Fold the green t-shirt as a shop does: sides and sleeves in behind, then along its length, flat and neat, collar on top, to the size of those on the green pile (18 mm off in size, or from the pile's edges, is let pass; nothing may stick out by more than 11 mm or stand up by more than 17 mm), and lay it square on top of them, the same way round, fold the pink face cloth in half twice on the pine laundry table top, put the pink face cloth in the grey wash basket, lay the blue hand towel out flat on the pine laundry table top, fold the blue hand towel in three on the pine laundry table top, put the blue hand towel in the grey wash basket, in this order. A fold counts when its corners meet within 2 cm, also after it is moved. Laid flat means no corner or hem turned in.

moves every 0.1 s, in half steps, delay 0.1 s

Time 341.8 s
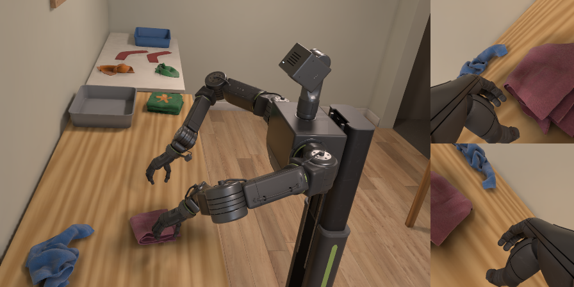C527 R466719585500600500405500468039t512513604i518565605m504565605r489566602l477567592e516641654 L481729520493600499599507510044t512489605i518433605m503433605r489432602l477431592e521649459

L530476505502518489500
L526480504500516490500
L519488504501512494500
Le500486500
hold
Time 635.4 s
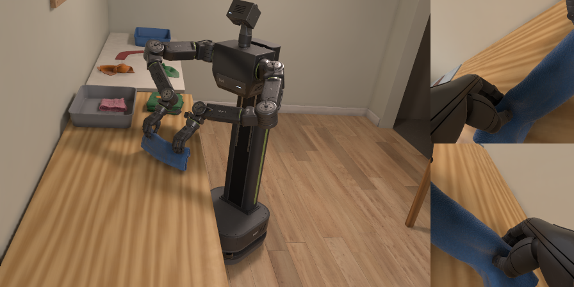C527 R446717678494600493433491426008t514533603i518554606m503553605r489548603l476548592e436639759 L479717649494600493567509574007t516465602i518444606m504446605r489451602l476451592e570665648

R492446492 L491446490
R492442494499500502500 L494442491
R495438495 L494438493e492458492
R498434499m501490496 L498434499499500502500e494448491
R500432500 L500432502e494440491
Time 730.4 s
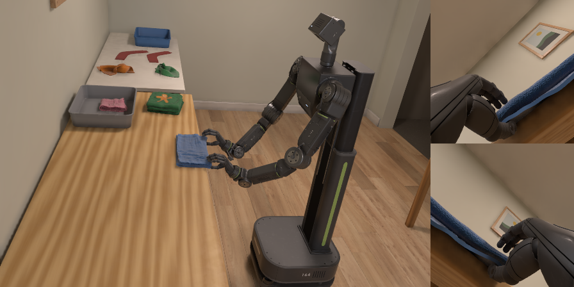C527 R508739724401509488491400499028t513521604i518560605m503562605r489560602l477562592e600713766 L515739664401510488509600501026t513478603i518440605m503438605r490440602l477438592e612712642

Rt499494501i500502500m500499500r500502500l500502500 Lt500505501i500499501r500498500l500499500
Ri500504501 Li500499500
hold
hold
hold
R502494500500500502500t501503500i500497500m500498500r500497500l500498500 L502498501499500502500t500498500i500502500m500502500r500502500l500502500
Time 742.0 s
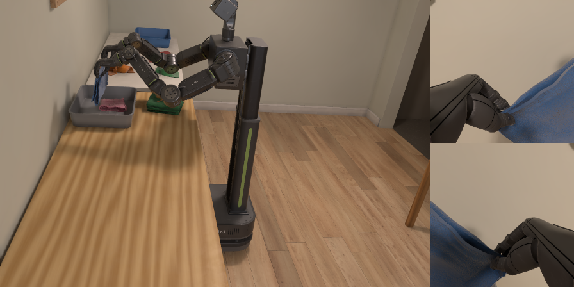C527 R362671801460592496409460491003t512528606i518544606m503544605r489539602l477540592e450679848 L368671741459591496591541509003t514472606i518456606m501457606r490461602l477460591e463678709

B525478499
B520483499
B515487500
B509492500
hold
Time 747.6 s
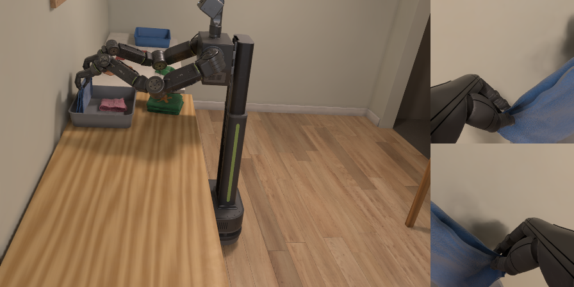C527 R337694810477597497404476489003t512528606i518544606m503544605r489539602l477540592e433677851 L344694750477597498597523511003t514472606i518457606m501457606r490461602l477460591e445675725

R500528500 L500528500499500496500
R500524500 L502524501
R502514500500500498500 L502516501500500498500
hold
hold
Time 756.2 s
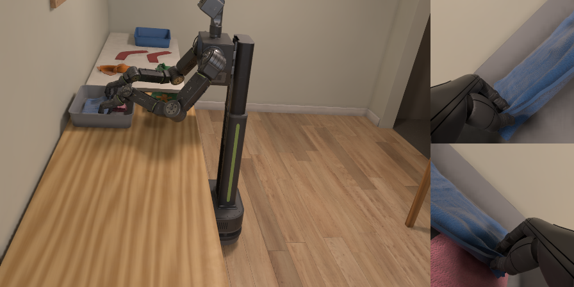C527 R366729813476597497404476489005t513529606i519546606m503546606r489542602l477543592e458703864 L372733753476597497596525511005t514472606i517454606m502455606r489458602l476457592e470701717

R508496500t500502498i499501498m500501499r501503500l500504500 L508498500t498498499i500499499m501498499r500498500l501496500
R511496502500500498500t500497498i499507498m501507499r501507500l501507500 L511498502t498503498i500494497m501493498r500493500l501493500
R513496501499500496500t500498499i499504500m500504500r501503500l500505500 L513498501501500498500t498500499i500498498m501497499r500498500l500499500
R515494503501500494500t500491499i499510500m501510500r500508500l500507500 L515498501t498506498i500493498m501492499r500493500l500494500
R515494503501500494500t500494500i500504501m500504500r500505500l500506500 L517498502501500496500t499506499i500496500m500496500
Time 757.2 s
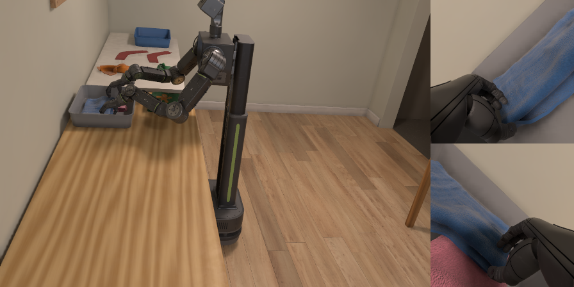C527 R372727814482598497402482488033t512517604i518562606m504562605r490562602l477564592e458703866 L377732754479598498597521512032t512483604i518438605m503438605r489438602l477437592e472702715

R508462500502500489500t500498500i500502500m500501500r500502500l500502500 L511458502502500491500t500501500i500498500m500499500r500498500l500498500e482484492
R504454501502500491500t500493500i500507500m500507500r500507500l500507500 L506450501502500489500t500506500i500494500m500494500r500494500l500494500
R502454500500500492500t500498500i500502500m500502500r500502500l500501500 L502450500502500489500t500502500i500499500m500499500r500498500l500497500
R498458499501500494500t500493500i500506500m500507500r500506500l500506499 L498452499500500492500t500507500i500493500m500493500r500493500l501495500
R496462499501500494500t500494500i500506500m500506500r500506500l500505499e473476498 L496456501500500492500t500506500i500494500m500494500r500494500l501497499
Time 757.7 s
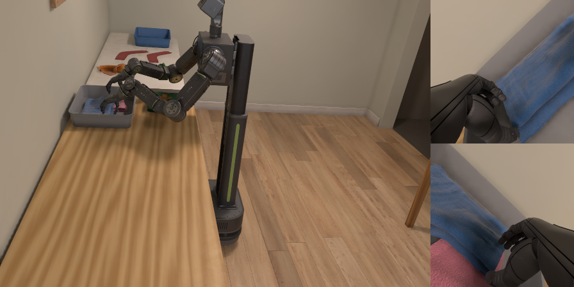C527 R373720814490599499401490488047t512510604i518569605m504569605r490570602l477572592e455701866 L379724754486599499598514512047t512490604i518431605m503431605r489431602l477428592e469699713

R491464498e464464513 L494458499501500494500
R489468498501500496500t501498500i500501500m500501500r500501500l500501500e459452526 L492462500501500494500t500502500i500499500m500498500r500499500l500498500
R489472498501500496500t501498500i500501500m500501500r500501500l500501500e460450524 L490464500501500494500t500502500i500499500m500499500r500499500l499497499e469468491
R490474500501500496500e467456518 L490468500501500494500m500499500e466454479
R490476500499500496500t500499500e474464510 L491470496501500494500l500499500e467450475
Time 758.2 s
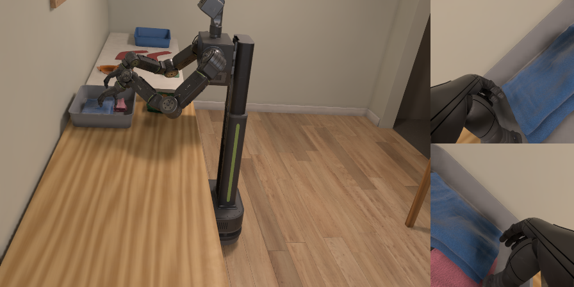C527 R371712813494600499401494488058t513504604i518574606m504575605r490575602l477577591e447693869 L378715754492600499599508512058t512496605i518425605m503425605r489425602l477424591e464694714

R487478499e476470504 L491472496501500496500l500499500e472454478
R487480499500500498500e479476499 L489474496501500496500e474458486
R489482498e483480496 L489476498e477464491
R494488499 L493482497e485476495
hold
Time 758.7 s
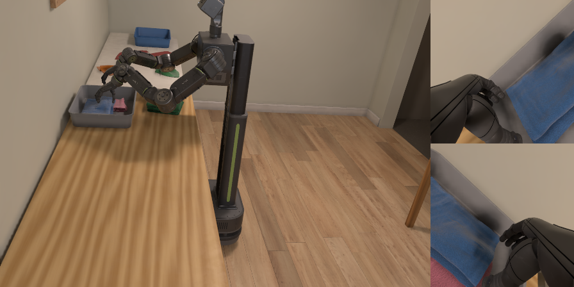C527 R368708813496600499401496488060t513503604i518575606m504575605r489576602l476577591e442686870 L375710753496600499599504512060t512497605i518425605m503425605r489425602l477422591e457684709

hold
hold
L502506501r500501500l500501500
L504514501500500502500t501494500i500503500m500502500r500502500l500502501e501496494
L507520503t500498500i500502500e504496489
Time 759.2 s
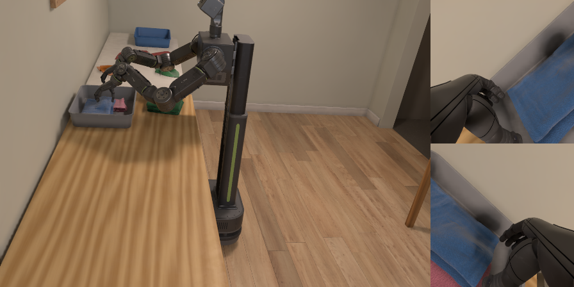C527 R367707813496600499401496488060t513503604i518575606m504575605r489576602l476577591e442685870 L374709753496600500599504512060t512497605i518425605m503425605r489425602l477423591e457683709

L508520500499500504500t500494500i500503500m500502500r500503500l500503501e505496488
L509524502499500504500t501484499i499509500m500506500e509504494
L509528502499500504500t500497500i500504500m500504500r500503500l500504500
R502498501 L509532502499500506500t500494500i500505500m500504500
L508534500t500505500i500499500m500502500r500503500l500503500
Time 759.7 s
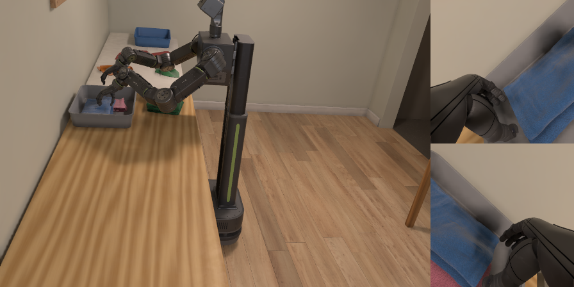C527 R367707813496600499401496488060t513503604i518575606m504575605r489576602l476577591e442685870 L376715754493600499599507512042t513486604i518432605m503430605r489429602l477428592e458683707

L506536501499500506500t500503500l500501500
L506536501499500506500t500502500i500501500m500502500r500502500l500502500
L506538501499500506500i500501500m500502500r500502500
L504538501499500506500t500498500i500502500m500502500r500503500
L504538501499500506500t500494500i500503500l500501500
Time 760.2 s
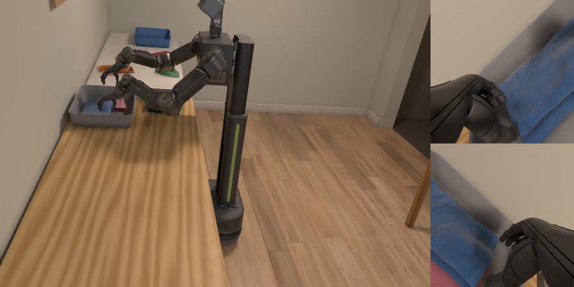C527 R367707813496600499401496488060t513503604i518575606m504575605r489576602l476577591e442685870 L377723754488599499599512512043t513488605i518433605m503433605r489432602l477431592e462687707

L502536501t500498500i500502500m500502500r500502500l500502500
L504534499499500504500t500494500i500504500m500502500
L502530500499500504500t500501500i500501500m501500500r500501500
L504526501499500506500m500501500
L502524501r500501500
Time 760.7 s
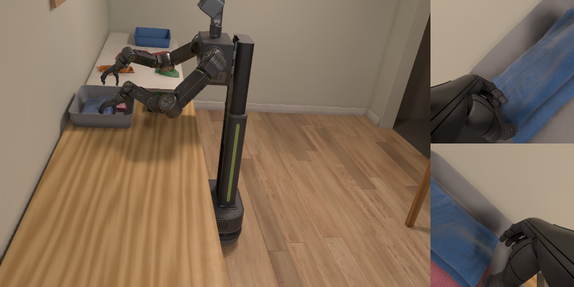C527 R367707813496600499401496488060t513503604i518575606m504575605r489576602l476577591e442685870 L377731754485599498598515512036t513484605i517437605m504435605r489434602l477433592e464691708

L502522501
L502520500500500502500
hold
hold
hold
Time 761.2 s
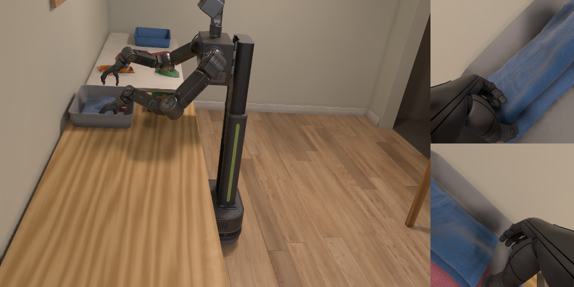C527 R367707813496600499401496488060t513503604i518575606m504575605r489576602l476577591e442685870 L377736754483598498598517512037t513486605i517436605m503436605r489435602l477433592e466693708

hold
L500500500499500502500t500495500i500503500m500501500r500505500l500505500
L498502499t501484497i500509499m500504499r500507500l500507500
L496504499499500502500t502473492i500515497m500508498
L496502499499500502500t503470488i500517495m500510497r500505500l500505500
Lt502481492m500509498r500505500l500505500
L500498500500500500500t500494499i500506499m500505500r500505500l500506500
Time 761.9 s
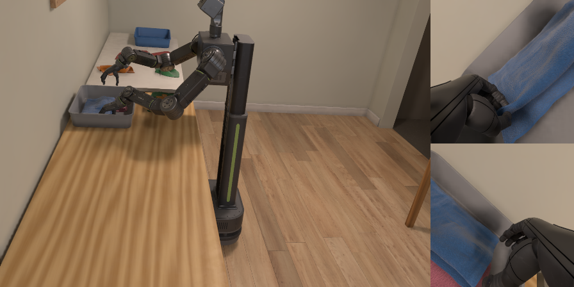C527 R367707813496600499401496488060t513503604i518575606m504575605r489576602l476577591e442685870 L376736754481598498598519512005t514463599i518448603m503443603r489442602l477440592e466693709

L498496499502500491500t500498500i499505499r500505500l500505500
L493494497504500481500t499499501r500504500l500504500
L491492498503500470500t499501501i500505499m500502500r500504500l500504500e462472511
L492492500504500466500e459468516
L492492500504500466500t500497499i500506499m500503500r500502500
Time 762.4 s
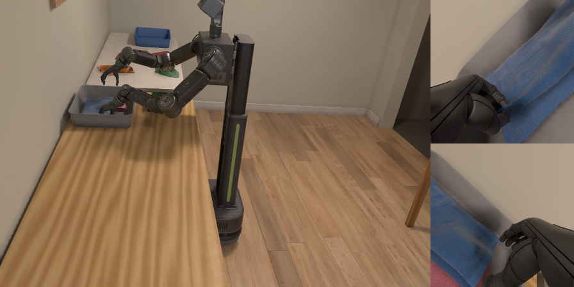C527 R367707813496600499401496488060t513503604i518575606m504575605r489576602l476577591e442685870 L375736753491600499599509512004t514464601i517449604m503447604r489449602l477448592e463691710

L494492499503500470500t500497499i500505499m500502500l500501500
L496494501502500481500t500499500i500503499r500501500l500501500
L500496500t499501501i500502500r500502500l500502500
R502498500 Lt499502501i500501500
Lt499503501m500500501
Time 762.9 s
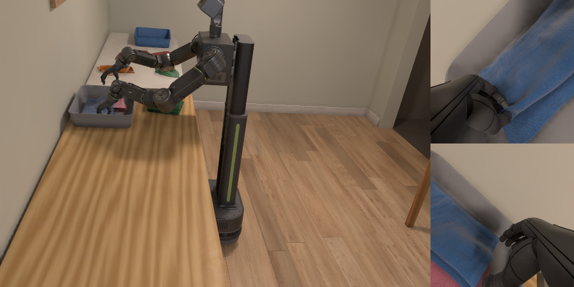C527 R367707813496600499401496488060t513503604i518575606m504575605r489576602l476577591e442685870 L374735753510599501599490512004t514466602i518450604m503449604r489452602l477450592e456686714

Lt499503501r500501500l500501500
Lt499503501i500499500
hold
Lt500502501r500501500
hold
Lt501495499i500503500m500501500
L502500500t502484494i499509497m500504498
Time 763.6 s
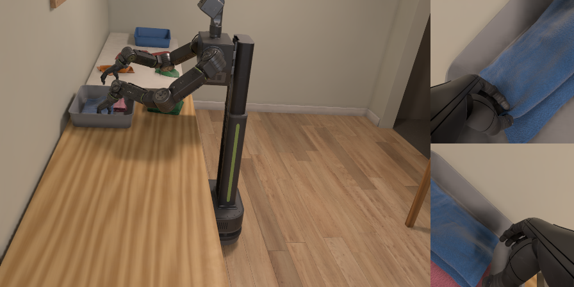C527 R367707813496600499401496488060t513503604i518575606m504575605r489576602l476577591e442685870 L374735753510599501599490512009t513471604i518450605m503449605r489454602l477452592e456686714

Lt503474488i499514495m500507497l500501500
Lt503475487i499515494m501508497r500501500
L502500500t503476487
Lt503476486r500502500l500502500
Lt503475486i499516493m500508497
Lr500502500
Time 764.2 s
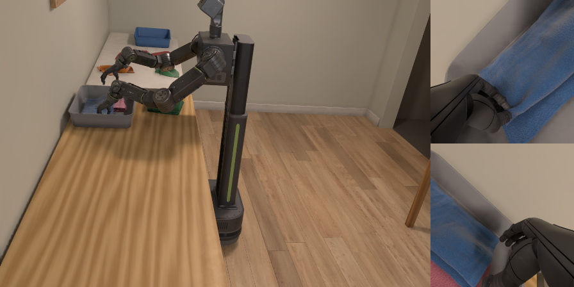C527 R367707813496600499401496488060t513503604i518575606m504575605r489576602l476577591e442685870 L374735753510599501599490512001t514465603i518452605m504452604r489455603l476453592e456686714

Lt503474486l500501500
Ll500501500
hold
Lm500508497r500501500l501501500
L502498501500500502500
L500494500499500506500
L500490500498500511500t502475486i493516494l500501500
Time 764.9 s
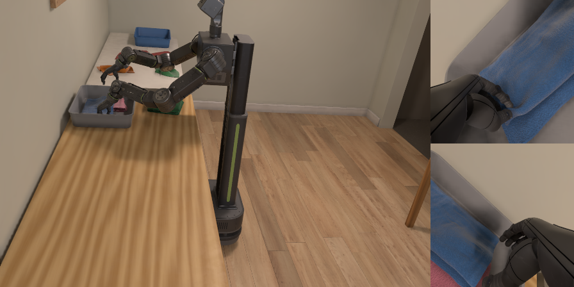C527 R367707813496600499401496488060t513503604i518575606m504575605r489576602l476577591e442685870 L374735753510600501599490512000t515464603i523453605m503454604r489458603l477456592e456686714

L498486500497500515500
L496484501498500519500i494517493m501507497r500501500
L496482501499502521500t503474486i496518492m501507497l500501500
L496482501499502523500t503474485r500502500
L496484501497500521500t503473485m501508496l500501500
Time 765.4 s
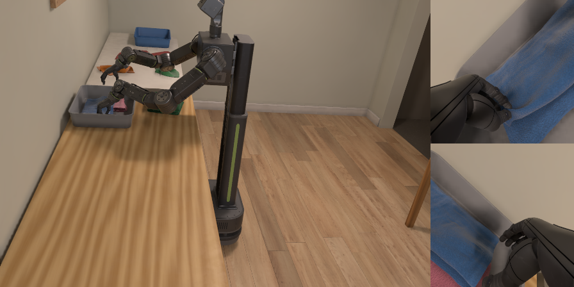C527 R367707813496600499401496488060t513503604i518575606m504575605r489576602l476577591e442685870 L372733753498600500599502512000t514464603i520453606m502455604r489458603l477457592e458687712

L496484499498500519500l500501500
L498488500498500517500i496519491m502508496
L500490500499500513500
hold
hold
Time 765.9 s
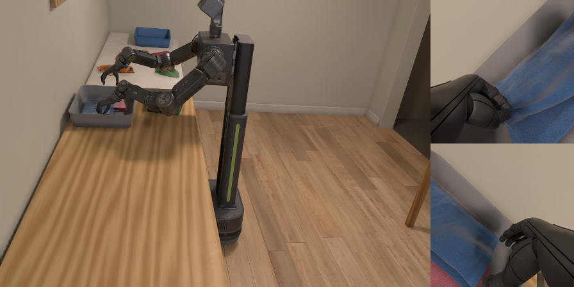C527 R367707813496600499401496488060t513503604i518575606m504575605r489576602l476577591e442685870 L371730753484599498598516511000t513463603i518452606m503454605r489460603l477458592e461689710

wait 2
L500496502500500502500
L500492502
L500490502
L502488501499500502500
L502488501
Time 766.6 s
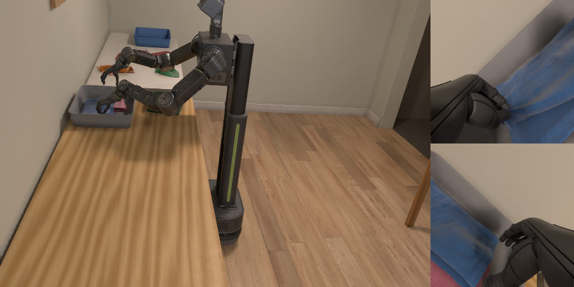C527 R367707813496600499401496488060t513503604i518575606m504575605r489576602l476577591e442685870 L370728754482598498598518511000t513463603i517452606m503455604r489460603l477458592e461689710

L502488501
L500486502500500502500
L500486502
L500484502499500502500
L502486501499500502500
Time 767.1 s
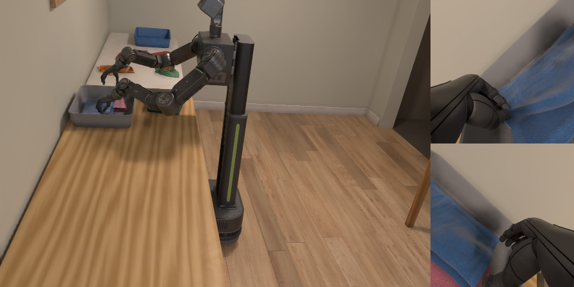C527 R367707813496600499401496488060t513503604i518575606m504575605r489576602l476577591e442685870 L370726754481598498598519511000t513463603i517452606m503455604r489460603l477458592e461689709

L502486501
L502488501500500502500
L500490502500500502500
L500492500
L502494500
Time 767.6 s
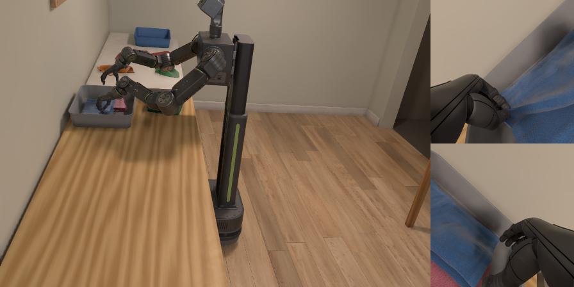C527 R367707813496600499401496488060t513503604i518575606m504575605r489576602l476577591e442685870 L370723754480598498597521511000t513463603i517452606m503455604r489460603l477458592e461688709

hold
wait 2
L504498501
L506498501
L509496502
L511496502
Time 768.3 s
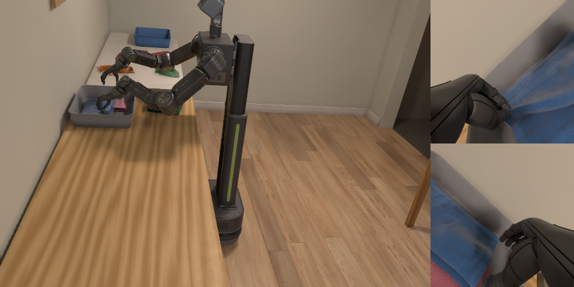C527 R367707813496600499401496488060t513503604i518575606m504575605r489576602l476577591e442685870 L370723754479598498597521511000t513463603i517452606m503455604r489460603l477458592e461688709

L513496501
L513496501
L513496501499498502500e501496494
L513496501e501496494
L510498500e501498496
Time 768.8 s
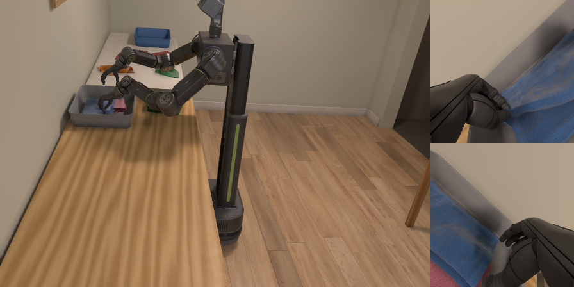C527 R367707813496600499401496488060t513503604i518575606m504575605r489576602l476577591e442685870 L373722755479598498597521511000t513463603i517452606m503455604r489460603l477458592e462688708

L511498502
hold
hold
hold
L502502500
L502506500501500498500
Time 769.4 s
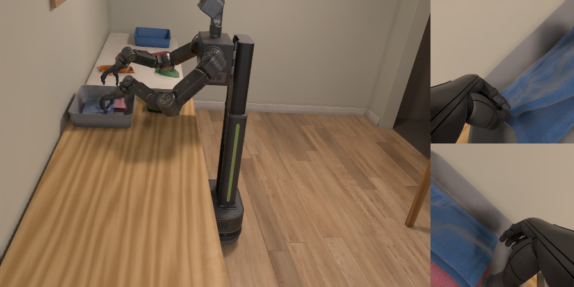C527 R367707813496600499401496488060t513503604i518575606m504575605r489576602l476577591e442685870 L374722755479598497597522512000t513463603i517452606m503455604r489460603l477458592e462688707

L504510499
L504512499501502498500
L504514499501502496500
L503516497501500494500
L501516498500500492500
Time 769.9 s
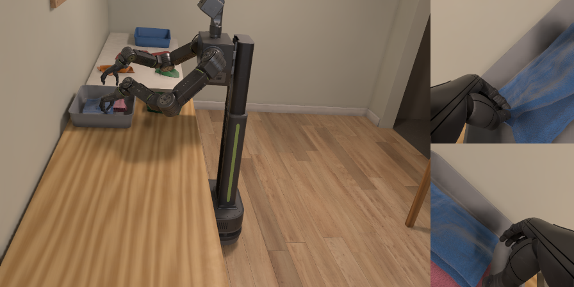C527 R367707813496600499401496488060t513503604i518575606m504575605r489576602l476577591e442685870 L374725755481598498597520511000t513463603i517452606m503455604r489460603l477458592e463689707

L501518498502500491500
L501520498502500489500
L501522498503500485500
L499522496502500481500
L497520497503500479500
